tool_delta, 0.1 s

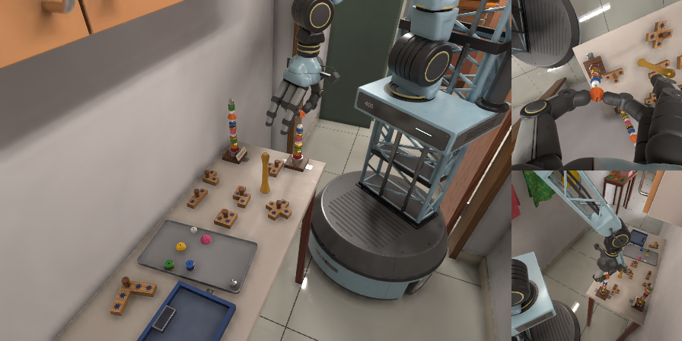R 128 473 844, -2 100 -2, -74 -3 -67, 18, tips 0 -22 158, 30 100 174, 0 19 160, -30 100 173. Base. Camera 1357, -1 63 77, 100 1 0

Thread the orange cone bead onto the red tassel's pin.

R499499522500500500485t500502499i500500499m500496498r500500500 B500500500
